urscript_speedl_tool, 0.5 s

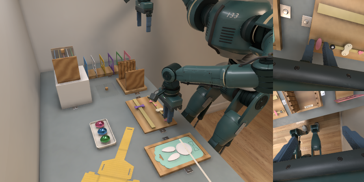R 34 271 1053, 0 100 0, -36 0 93, 110. L 126 544 655, -1 100 0, -37 0 93, 21. Base. Camera 575, -1 53 85, 100 1 0

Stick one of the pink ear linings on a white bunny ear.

speedl(in_tool([0.000, 0.000, 0.000, 0.00, 0.00, 0.00]), a=5) # right
rq_move(0) # right
speedl(in_tool([0.000, 0.000, 0.004, 0.00, 0.00, 0.00]), a=5) # left
rq_move(233) # left
set_base([0.000, 0.000, 0.000])
